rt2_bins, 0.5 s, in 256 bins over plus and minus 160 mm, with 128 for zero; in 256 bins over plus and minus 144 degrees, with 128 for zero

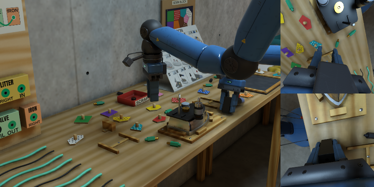R 464 -74 22, -5 26 -96, 98 18 -1, 34. L 526 271 142, -1 -1 -100, -88 47 0, 32. Base. Camera -308 1007 536, 73 -60 -33, -64 -77 -2

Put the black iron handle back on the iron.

0 128 128 128 128 128 128 189 141 204 128 128 128 128 59 128 128 128
